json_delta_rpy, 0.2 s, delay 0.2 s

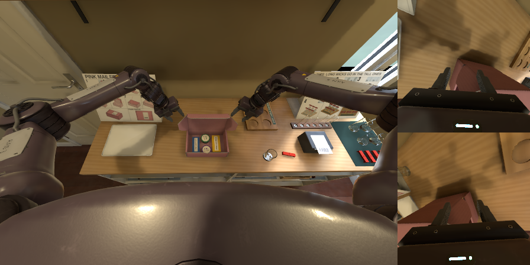R 549 -212 183, 9 35 -93, -25 -90 -36, 60. L 548 119 184, 8 -35 -93, 25 -90 36, 60. Base. Head 0 60. Camera 127 0 761, 49 0 -87, 0 -100 0

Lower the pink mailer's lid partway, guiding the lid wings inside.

{"right": {"position": {"x": -0.4, "y": 1.2, "z": 0.6}, "rotation": {"roll": 0.0, "pitch": 0.2, "yaw": -0.2}}, "left": {"position": {"x": 0.4, "y": -1.2, "z": 0.5}, "rotation": {"roll": 0.2, "pitch": 0.2, "yaw": 0.3}}}
